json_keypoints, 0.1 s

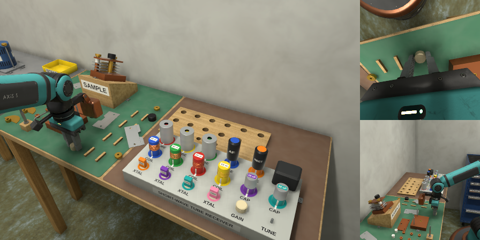R 377 229 16, 0 0 -100, -30 96 0, 30. Camera 187 -498 598, 55 58 -59, 72 -69 -1
{"arm": {"points": [376.4, 228.8, 136.0, 383.9, 205.6, 15.9, 369.3, 253.0, 16.1]}}

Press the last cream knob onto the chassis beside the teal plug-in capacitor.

{"arm": {"points": [376.4, 228.8, 136.0, 379.6, 219.7, 16.0, 373.7, 238.9, 16.1]}}
